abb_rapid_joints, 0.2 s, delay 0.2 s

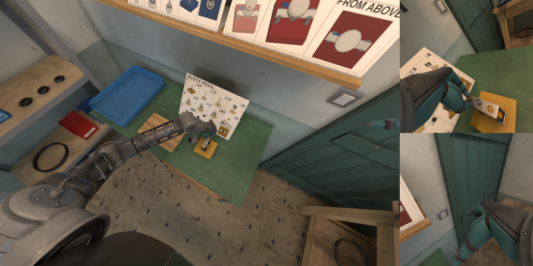R joints 113 61 -84 121 -115 98 -55, 539 -258 612, 49 29 -82, 50 -87 0, 96, tips 15 -12 123, 21 106 124, 4 106 125, -13 107 122. L joints 19 35 -35 102 42 -59 -6, 520 151 141, 1 1 -100, -76 65 0, 3, tips 15 -34 124, 16 -60 125, 7 -43 74, -10 -40 66. Torso joints 523. Base. Head 31 64. Camera 213 32 846, 38 22 -90, 51 -86 0
T_ROB_R: MoveAbsJ [113.2,60.9,-83.7,120.6,-115.4,98.3,-55.4], vmax, fine, tool0;
T_ROB_R: g_MoveTo 96.0;
T_ROB_R: Set_thumb [14.9,-12.0,123.1];
T_ROB_R: Set_index [21.1,105.7,124.2];
T_ROB_R: Set_middle [3.9,106.3,125.3];
T_ROB_R: Set_ring [-12.5,106.7,121.6];
T_ROB_L: MoveAbsJ [18.6,34.8,-35.3,101.6,42.1,-59.2,-5.9], vmax, fine, tool0;
T_ROB_L: g_MoveTo 2.7;
T_ROB_L: Set_thumb [15.1,-34.0,124.0];
T_ROB_L: Set_index [15.7,-60.0,125.3];
T_ROB_L: Set_middle [6.5,-43.4,73.7];
T_ROB_L: Set_ring [-9.9,-40.2,65.8];
Set_torso [523.0];
Set_base [0.0,0.0,0.0];
Set_head [30.5,63.9];

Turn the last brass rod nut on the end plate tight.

T_ROB_R: MoveAbsJ [113.2,60.8,-83.7,120.6,-115.4,98.3,-55.4], vmax, fine, tool0;
T_ROB_L: MoveAbsJ [21.9,36.4,-37.4,98.4,52.9,-58.6,-19.6], vmax, fine, tool0;
T_ROB_L: g_MoveTo 0.4;
T_ROB_L: Set_thumb [16.8,-44.6,121.0];
T_ROB_L: Set_index [17.5,-48.9,121.4];
T_ROB_L: Set_middle [6.5,-43.4,70.9];
T_ROB_L: Set_ring [-9.9,-40.2,62.8];
